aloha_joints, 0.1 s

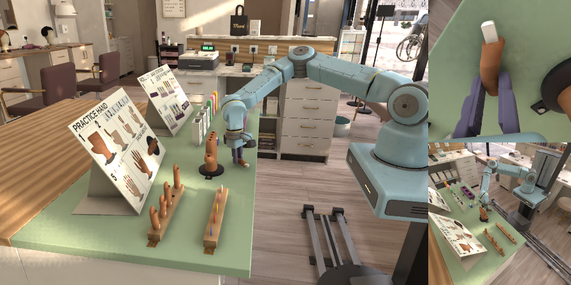R joints 49 79 64 98 -95 76 53, 566 -90 23, -10 7 -99, 56 83 0, 16. Torso joints 560. Base. Camera 495 876 514, 14 -91 -40, -99 -16 0
[0.853, 1.370, 1.118, 1.708, -1.659, 1.333, 0.928, 0.23, 0.560, 0.000, 0.000, 0.000]

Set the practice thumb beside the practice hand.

[0.849, 1.381, 1.109, 1.700, -1.663, 1.323, 0.938, 0.00, 0.560, 0.000, 0.000, 0.000]
